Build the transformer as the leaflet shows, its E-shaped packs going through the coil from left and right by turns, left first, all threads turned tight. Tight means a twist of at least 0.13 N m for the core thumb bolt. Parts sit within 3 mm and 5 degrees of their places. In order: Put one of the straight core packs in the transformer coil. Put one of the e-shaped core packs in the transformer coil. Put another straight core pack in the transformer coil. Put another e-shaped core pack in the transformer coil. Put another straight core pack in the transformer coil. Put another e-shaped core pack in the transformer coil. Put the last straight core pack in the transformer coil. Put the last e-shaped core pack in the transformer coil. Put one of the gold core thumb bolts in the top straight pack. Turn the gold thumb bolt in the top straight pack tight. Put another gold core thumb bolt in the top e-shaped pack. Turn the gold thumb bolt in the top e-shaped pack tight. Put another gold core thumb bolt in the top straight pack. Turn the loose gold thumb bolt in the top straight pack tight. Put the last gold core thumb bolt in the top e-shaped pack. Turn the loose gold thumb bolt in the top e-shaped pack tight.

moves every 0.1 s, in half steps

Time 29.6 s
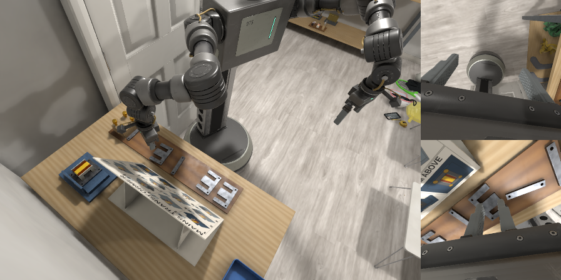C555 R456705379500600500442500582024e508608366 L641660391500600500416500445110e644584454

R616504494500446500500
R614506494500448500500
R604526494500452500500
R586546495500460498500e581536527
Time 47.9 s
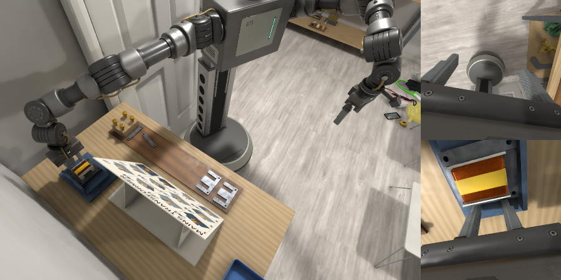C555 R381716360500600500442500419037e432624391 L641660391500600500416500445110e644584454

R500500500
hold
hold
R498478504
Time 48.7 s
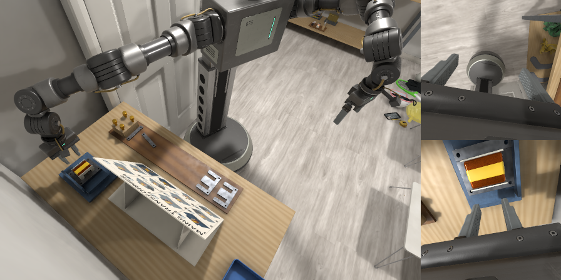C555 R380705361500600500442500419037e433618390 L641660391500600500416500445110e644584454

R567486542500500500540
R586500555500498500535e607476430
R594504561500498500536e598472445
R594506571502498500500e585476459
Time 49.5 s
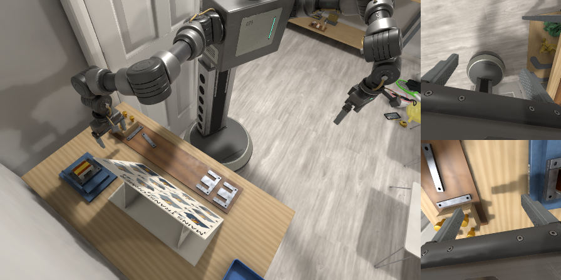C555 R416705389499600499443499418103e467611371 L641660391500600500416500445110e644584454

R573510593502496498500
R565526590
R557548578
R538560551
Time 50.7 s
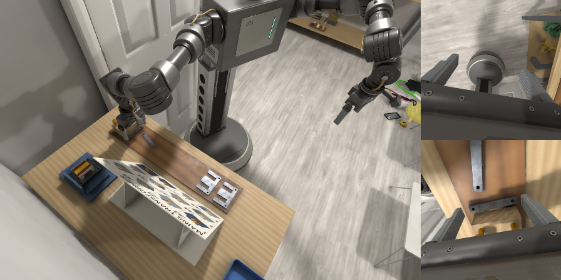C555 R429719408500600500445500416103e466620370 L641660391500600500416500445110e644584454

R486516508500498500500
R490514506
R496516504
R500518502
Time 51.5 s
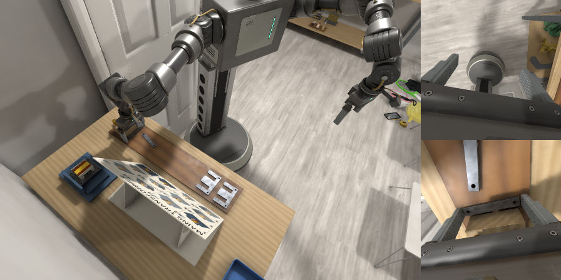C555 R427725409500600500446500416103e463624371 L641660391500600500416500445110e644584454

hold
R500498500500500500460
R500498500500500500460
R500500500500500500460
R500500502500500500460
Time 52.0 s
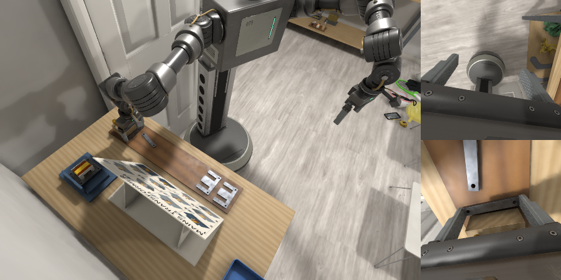C555 R427725409500600500446500416095e463624371 L641660391500600500416500445110e644584454

R500500502500500500490
R500500500500500500490
R502496500500500500490
R506482496
R510462494
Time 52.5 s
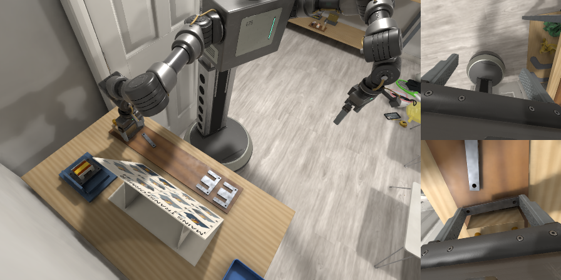C555 R428723408500600500446500416095e463623371 L641660391500600500416500445110e644584454

R512440492
R510422492
R497418484e524436497
R479426473500500500500e514424504
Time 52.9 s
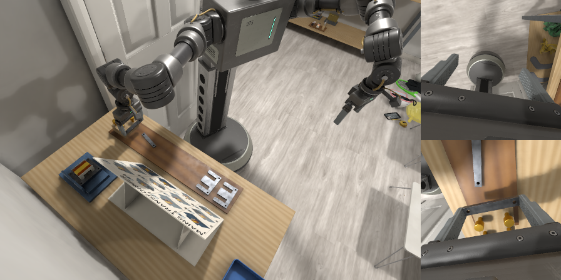C555 R429709406500600500446500416095e469614370 L641660391500600500416500445110e644584454

R454454452500502500500e500444508
R434482436e484478509
R425498425500502500500e474498509
R423500423e468502511
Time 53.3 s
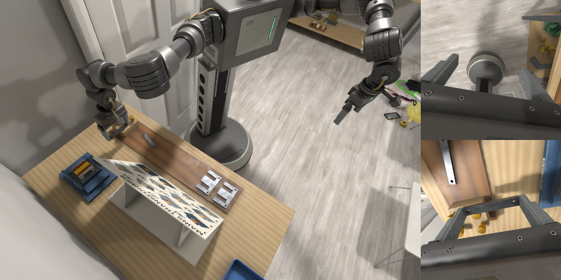C555 R417703394501600501445501417095e466607372 L641660391500600500416500445110e644584454

R425500421498502502500e461502515
R425500423498504502500e455500518
R427500423
R425500423
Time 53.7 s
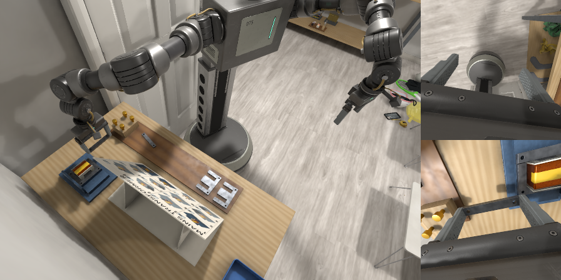C555 R401703379500600501443501418095e457607375 L641660391500600500416500445110e644584454

R427500425498502500500
R432500430
R448500446498502500500
R465500463498502502500
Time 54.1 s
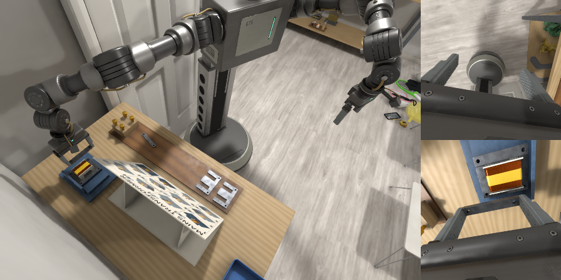C555 R388703364501600501442501419095e442610383 L641660391500600500416500445110e644584454

R483498483
R494498494
hold
hold
hold
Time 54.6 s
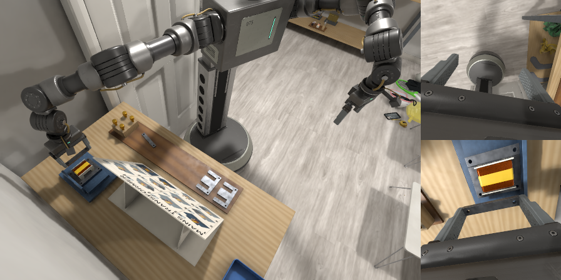C555 R385703362499600500442500419095e440611385 L641660391500600500416500445110e644584454

R502518498
R504536496
R502544496
R502540496
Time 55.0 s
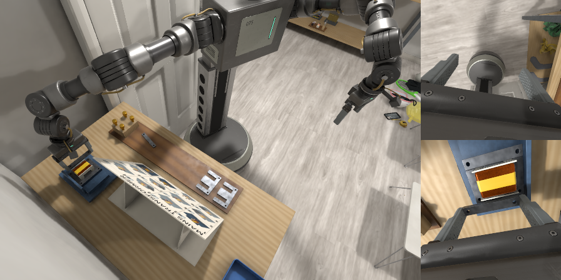C555 R386709361500600500442500419095e439615385 L641660391500600500416500445110e644584454

R500528496
R502516496
R502510498
R504506500
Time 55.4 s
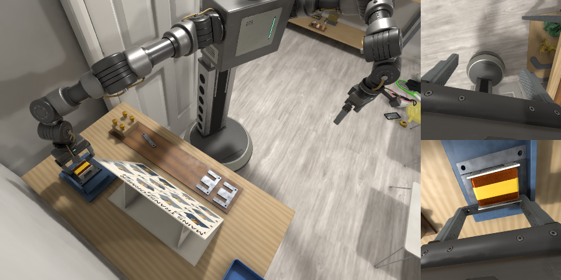C555 R386714361500600500442500419095e438618385 L641660391500600500416500445110e644584454

R502502500
R502500500
hold
hold
R500502500500500500510
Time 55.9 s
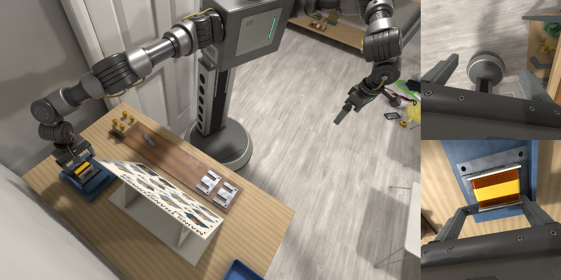C555 R386714361500600500442500419095e439618385 L641660391500600500416500445110e644584454

R500502500500500500505
hold
hold
R500492500
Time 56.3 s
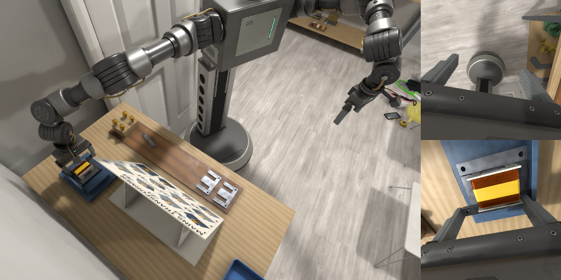C555 R386715361500600500442500419100e438619385 L641660391500600500416500445110e644584454

R498480502
R502476510
R507484522
R521492537500500500460
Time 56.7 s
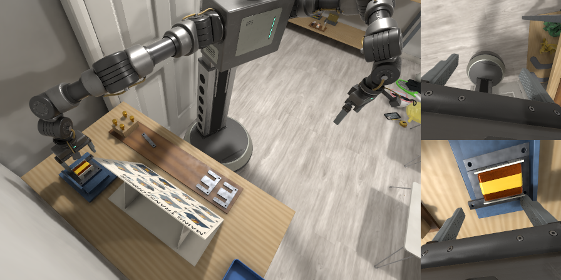C555 R386711363500600500442500419100e440616384 L641660391500600500416500445110e644584454

R536498551500500500460
R544500556500500500460
R544502550500500500460
R531502535502500500460
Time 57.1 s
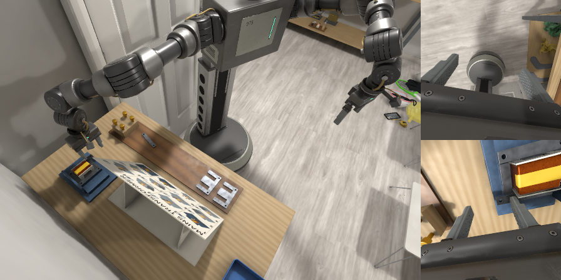C555 R395711374499600499442499419059e450614378 L641660391500600500416500445110e644584454

R515500519502500498460
R502500504500500498469
hold
R500500500500500500492
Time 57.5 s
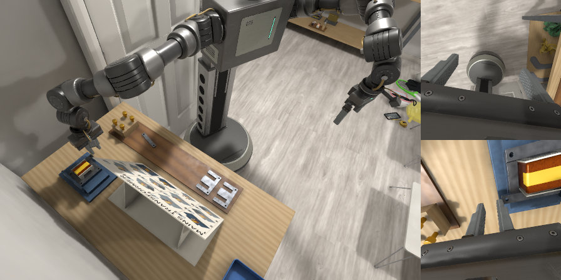C555 R396711375500600500442500419016e451613377 L641660391500600500416500445110e644584454

hold
hold
hold
R500506500
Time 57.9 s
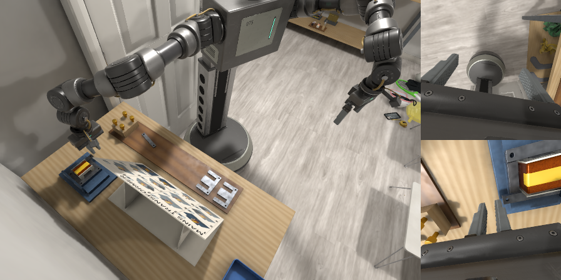C555 R396711375500600500442500419015e451613377 L641660391500600500416500445110e644584454

R500516498
R500518496
R496510492
R490502488
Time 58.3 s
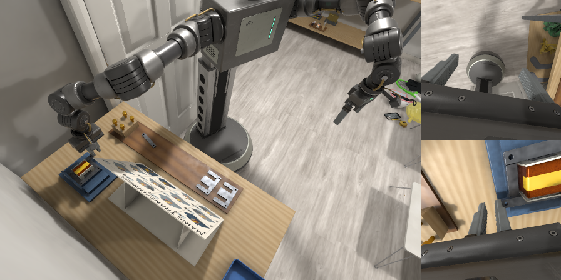C555 R396714374500600500442500419015e450615378 L641660391500600500416500445110e644584454

R490500486
R490500488
R492500490
R494500492
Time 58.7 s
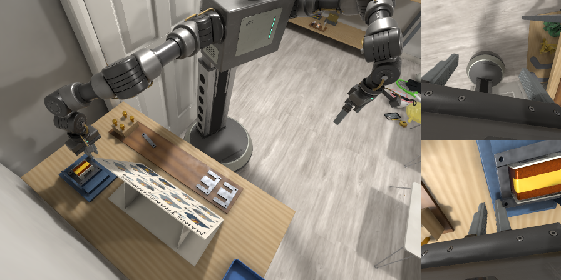C555 R394714371500600500441500419015e448616379 L641660391500600500416500445110e644584454

hold
R498500498
hold
hold
hold
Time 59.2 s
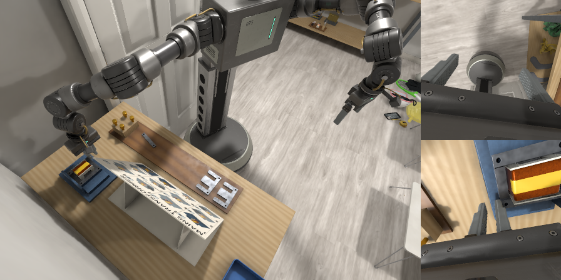C555 R393714371500600500442500419015e448616379 L641660391500600500416500445110e644584454

R504478506e504480500
R508458508
R514446508500504500500
R524448509500514500507
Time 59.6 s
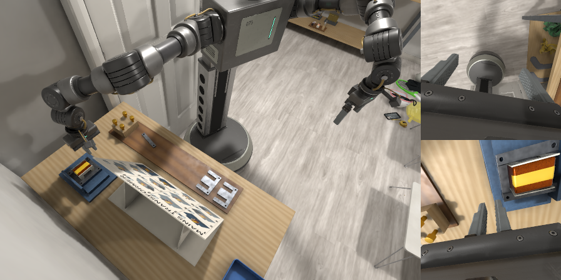C555 R395706372500600500440500420015e450611378 L641660391500600500416500445110e644584454

R554468510500538500500
R584490513500560500512
R604502514500574500500
R612502514502580500504
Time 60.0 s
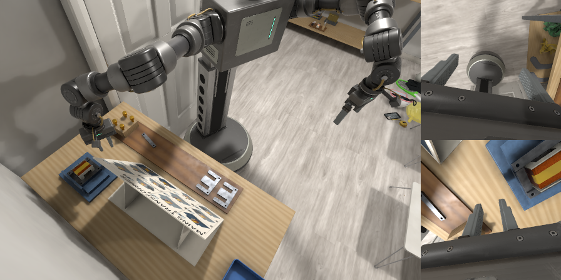C555 R410704374500600499415499447029e464603373 L641660391500600500416500445110e644584454

R614502510502582500500
R610502504500580500503
R610502496500582498500
R608502488500582498500
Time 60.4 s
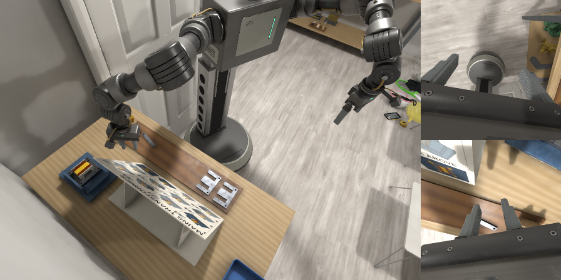C555 R433704375500600500400500503036e482597370 L641660391500600500416500445110e644584454

R611502478500582500500e584470501
R609502472500582500500
R609502466500582500500
R605502464500582498500
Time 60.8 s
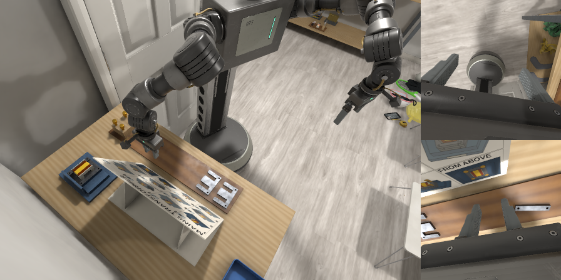C555 R455705369499600500418500558036e500591370 L641660391500600500416500445110e644584454

R605502464500582498500
R605502464500582500500
R605502464500582500500e573484521
R605502464500580500500
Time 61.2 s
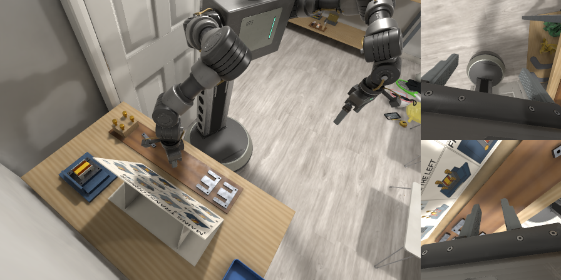C555 R480705361500600500470500595036e517588374 L641660391500600500416500445110e644584454

R605500462500580498500e577500523
R605502464500582498500e593520523
R603502464500582500500e593530525
R603506464500580500500e587532527
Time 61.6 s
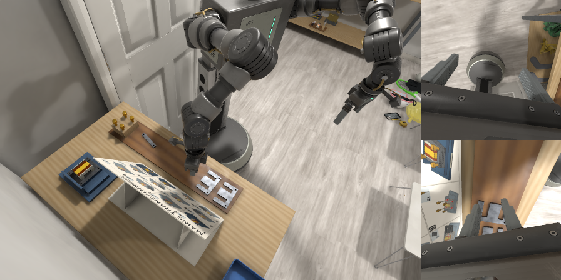C555 R499706354500600500520500598036e535591379 L641660391500600500416500445110e644584454

R595526467500572500500e573548521
R579548475500560498500e550556508
R547560486500538498500
R516556493
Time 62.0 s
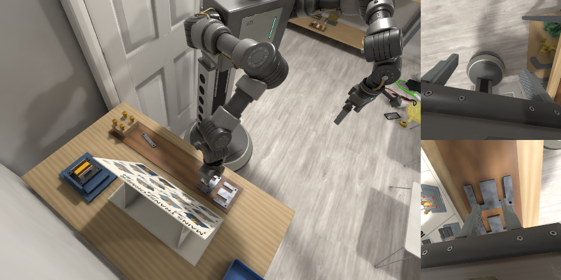C555 R515715348500600501558499581036e546601381 L641660391500600500416500445110e644584454

R500536498498504500500
hold
hold
hold
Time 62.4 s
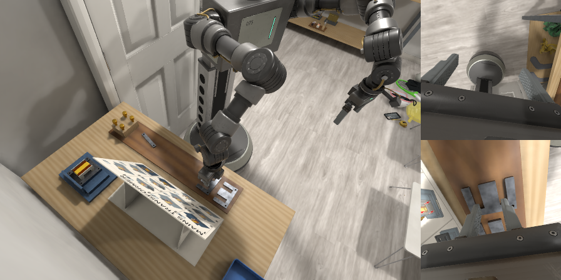C555 R515718348500600500559500581036e546605380 L641660391500600500416500445110e644584454

hold
R500512500
R500524500
R500528502
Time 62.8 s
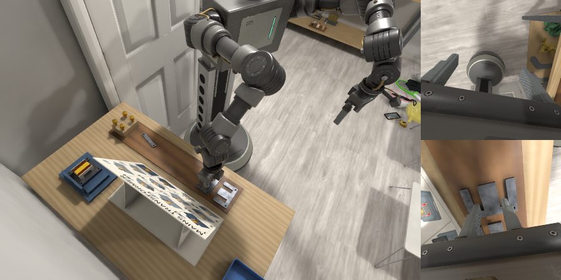C555 R515721348500600500559500581036e546606380 L641660391500600500416500445110e644584454

R500524502
R500516500
R500510500
hold
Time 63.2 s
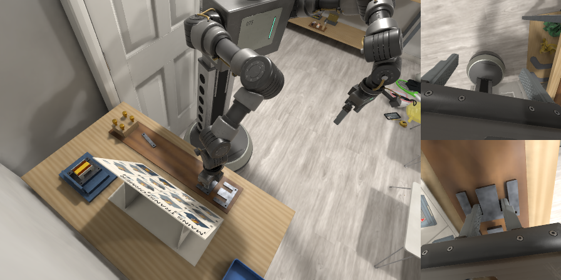C555 R515725348500600500559500581036e545610379 L641660391500600500416500445110e644584454

hold
R500500500500500500463
hold
hold
hold
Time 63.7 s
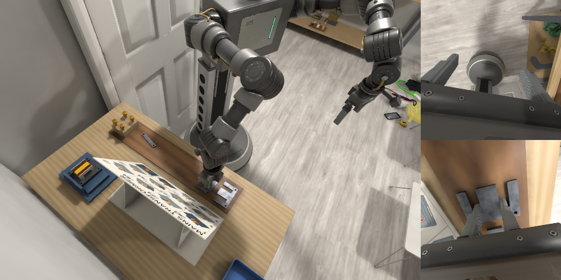C555 R515725348500600500559500581031e545610379 L641660391500600500416500445110e644584454

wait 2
R500496500
R500478500
R498454500
R500428500
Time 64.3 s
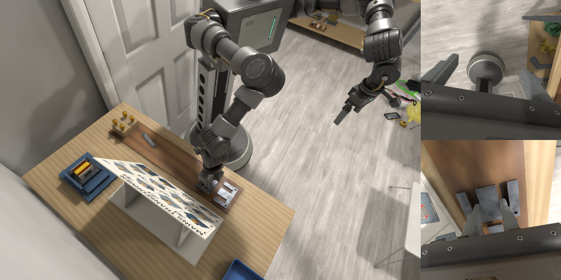C555 R515722348500600500559500581031e546606380 L641660391500600500416500445110e644584454

R498414504
R478414513
R453430524
R427462537
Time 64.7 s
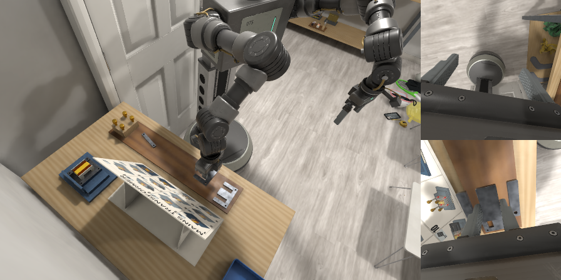C555 R511705351500600500559500581031e545594383 L641660391500600500416500445110e644584454

R406486545
R400498549
R398498551e433496470
R398498553e425496469
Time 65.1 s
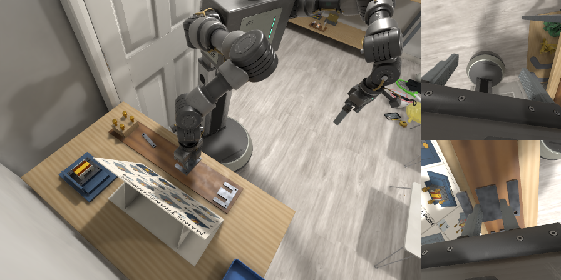C555 R491703360500600500559500581031e534592378 L641660391500600500416500445110e644584454

R400498553e419498471
R398498553
R400498551
R398498551
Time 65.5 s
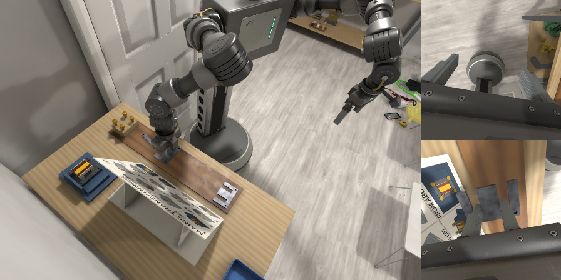C555 R472703370500600500559500581031e516592372 L641660391500600500416500445110e644584454

R400498551
R396498548
R397498540
R393498526
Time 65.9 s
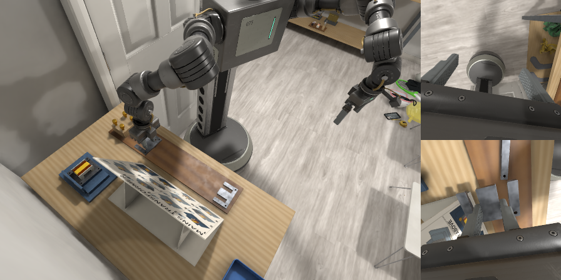C555 R449703381500600500559500581031e495594370 L641660391500600500416500445110e644584454

R390498510
R392498488
R399498466
R408498443500498502500
